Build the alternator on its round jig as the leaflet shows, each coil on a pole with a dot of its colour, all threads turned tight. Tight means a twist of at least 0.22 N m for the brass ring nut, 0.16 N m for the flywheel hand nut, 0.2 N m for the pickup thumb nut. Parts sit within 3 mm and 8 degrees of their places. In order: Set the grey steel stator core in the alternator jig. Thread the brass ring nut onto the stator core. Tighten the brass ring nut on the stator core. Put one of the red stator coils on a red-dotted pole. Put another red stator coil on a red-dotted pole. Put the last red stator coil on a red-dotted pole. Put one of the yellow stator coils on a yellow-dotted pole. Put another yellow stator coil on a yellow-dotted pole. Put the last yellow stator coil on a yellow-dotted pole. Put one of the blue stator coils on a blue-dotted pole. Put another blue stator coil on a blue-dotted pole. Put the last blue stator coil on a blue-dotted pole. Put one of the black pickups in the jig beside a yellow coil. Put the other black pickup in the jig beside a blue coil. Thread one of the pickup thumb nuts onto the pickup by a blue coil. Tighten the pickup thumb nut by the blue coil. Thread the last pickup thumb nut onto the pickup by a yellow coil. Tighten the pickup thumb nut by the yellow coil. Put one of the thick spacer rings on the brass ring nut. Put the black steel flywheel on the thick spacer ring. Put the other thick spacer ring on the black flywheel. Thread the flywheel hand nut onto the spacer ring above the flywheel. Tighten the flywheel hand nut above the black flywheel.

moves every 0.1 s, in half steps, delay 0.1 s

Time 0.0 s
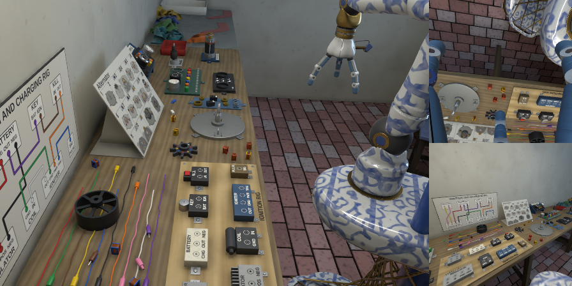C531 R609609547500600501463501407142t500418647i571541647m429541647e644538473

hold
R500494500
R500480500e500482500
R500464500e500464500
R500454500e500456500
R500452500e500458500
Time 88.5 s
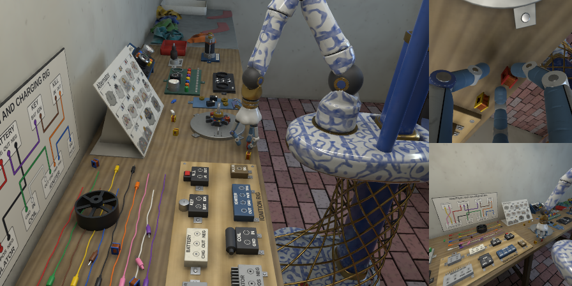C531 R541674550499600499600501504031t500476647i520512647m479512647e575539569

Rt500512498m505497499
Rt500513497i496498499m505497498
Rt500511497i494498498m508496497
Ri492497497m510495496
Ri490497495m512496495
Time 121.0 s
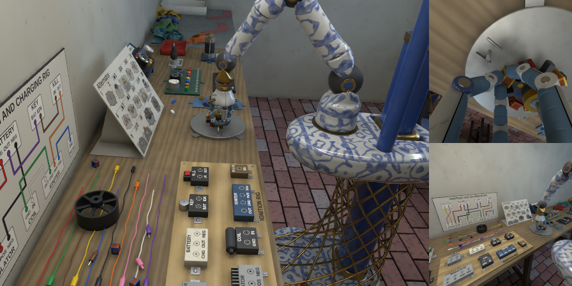C531 R519669576499600504482496598009t500496645i515508648m485509648e567542556

R500498502t500499500i499500500m501500500
R500496502i500501500m500501500
R500494500t500499500i501501500m500501500
R500492498t500498500m499501499
R500488496502500500500t500497500i502501499m498501499
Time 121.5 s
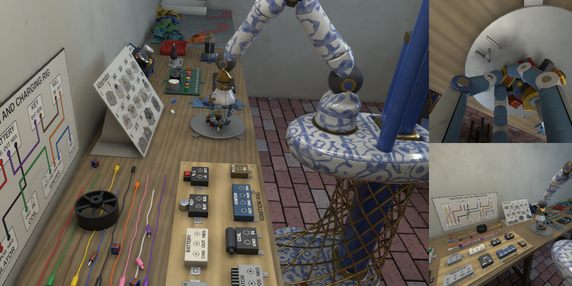C531 R519668577499600504482496598013t500495645i517509648m483509648e567542556

R502490496514500503500t500492500i504503499m496503499
R502494498526500506500t500487501i505503499m495503500
R500498504533500508500i502502500m498501500
R497500512530500506500t500492501i499500500m501499500
R497502516520500505500i497499500
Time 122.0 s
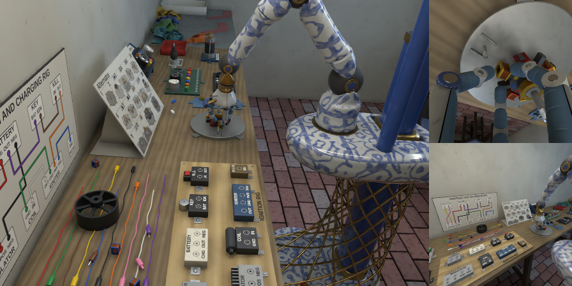C531 R519667577495597522482477596028t500481646i521511647m479512647e568540545

R497502514
R497500514
R497500512
R499500512
R499500512
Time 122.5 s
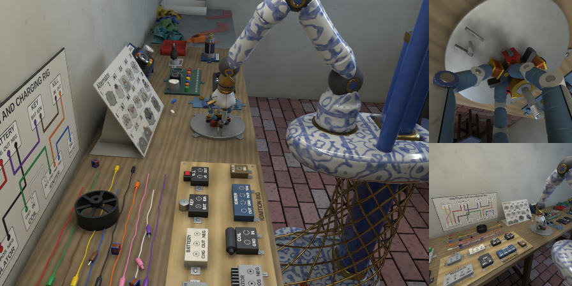C531 R518667581494596528483471594026t500479646i518510647m481511647e567542541

R498498506
R500494500
R501476490
R502460476
R493464448496502500500
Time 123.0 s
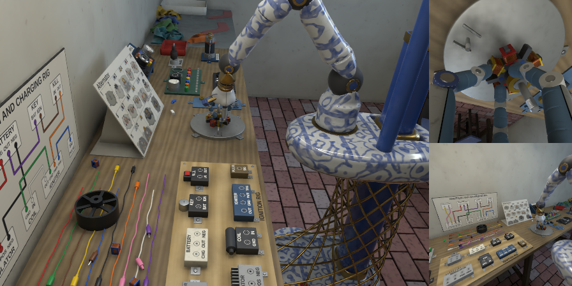C531 R518663581494596528483471594026t500479646i518510647m481511647e568541541

R477478423494504498500
R461488404492504499500
R455494395490506499500
R453496391490506499500
R451496393488506499500
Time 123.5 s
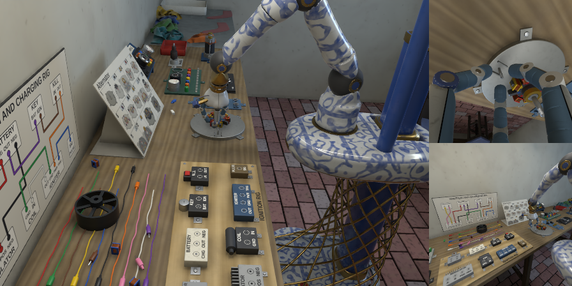C531 R509659558495597522486477596026t500479646i518510647m481511647e571540534

R451498393488506499500
R451498393486506499500
R449498391486508501500
R449498393488508501500
R449498393488506499500
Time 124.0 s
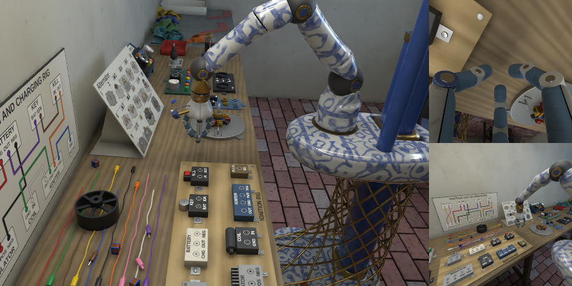C531 R496658528497599512493488599026t500479646i518510647m481511647e565547526

R451498393488506499500
R451496393488506501500
R453498397490506501500
R458498407492504501500
R465498426494502500500
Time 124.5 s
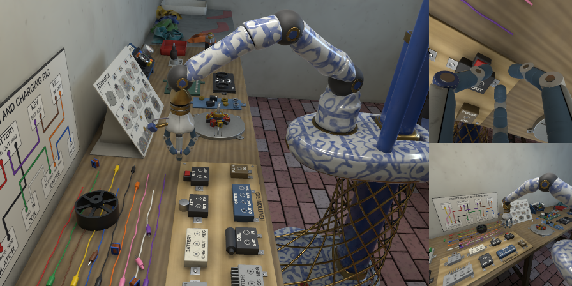C531 R483658499499600503498497600026t500479646i518510647m481511647e557560517

R479498457
R493500486496500500500
R500500500
hold
hold
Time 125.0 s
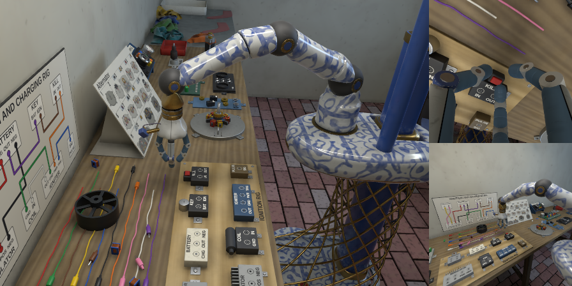C531 R479657492500600500499500600026t500479646i518510647m481511647e553567514

B502506500
B506515500
B511526500
B515536500
B519545499
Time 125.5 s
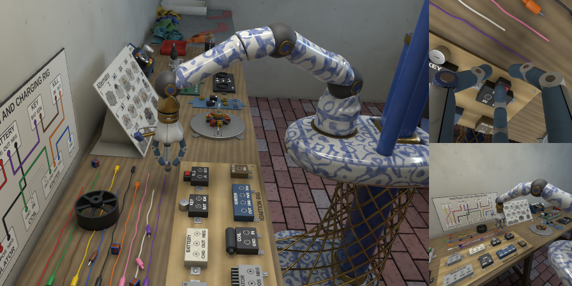C531 R476657484499600499499501600026t500479646i518510647m481511647e551567508

B521552499
B523557499
B525560500
B526561500
B525561499
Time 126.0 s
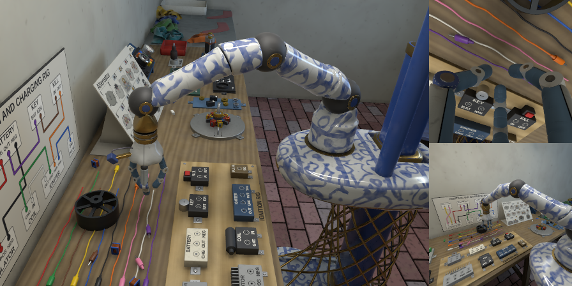C531 R464657455499600500499500600026t500479646i518510647m481511647e539567480

B524558499
B521552500
B519545500
B515538499
B511528499
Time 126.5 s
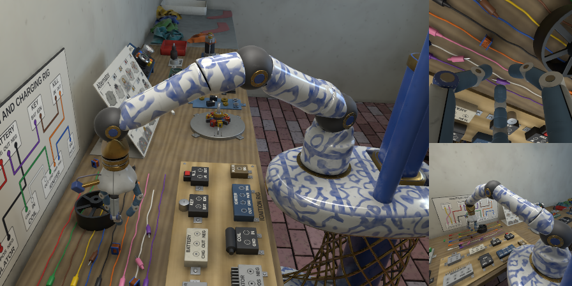C531 R452657427499600500499500600026t500479646i518510647m481511647e527567451

B507517500
hold
hold
hold
R500500500
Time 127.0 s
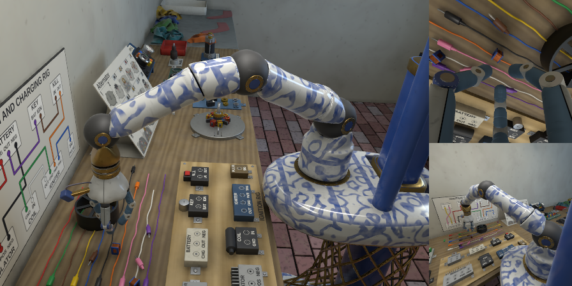C531 R450657421499600500499500600026t500479646i518510647m481511647e524567443

hold
hold
R500502498i501501500
R501522490500506500500t500496501i504502500m497502500
R501544482500512500500
R501556480500514500500t500497500
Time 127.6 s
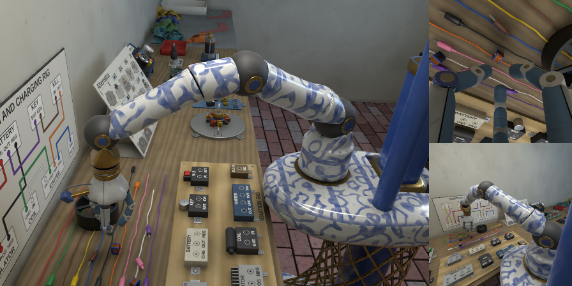C531 R450659420499600500501500600028t500478647i519511647m481511647e523568442

R503560484500512500500i501501500
R501552490
R500540496
R500522498
hold
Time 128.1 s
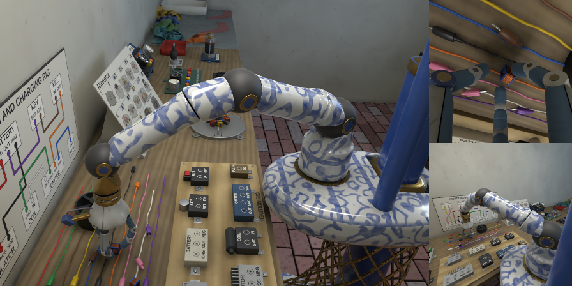C531 R450673417500600500509500600034t500475647i522513647m478512647e521576439

hold
hold
Rt500508501i494497500m506497500
R500500500500502500500t500507501
Rt500508501i494496500m506496500
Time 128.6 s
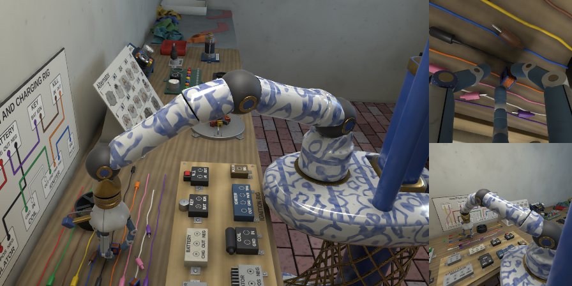C531 R450674416500600500509500600028t500479647i519511647m481511647e521576439

Rt500510499i495497500m505497500
Rt500511497i496497499m505497499
Rt500510497i493497498m507497498
Rt500506498i491496497m509497497
Ri490497497m511497496
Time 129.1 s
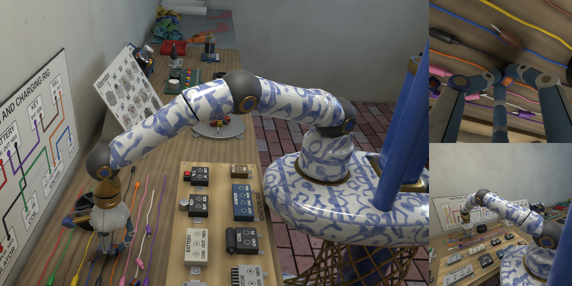C531 R450674416500600500510500600011t500494645i516508647m485507648e521577439

Ri488498496m512498495
Rt500502500i487499495m513499495
Rt500503499i486500494
hold
R500494502
R500472504
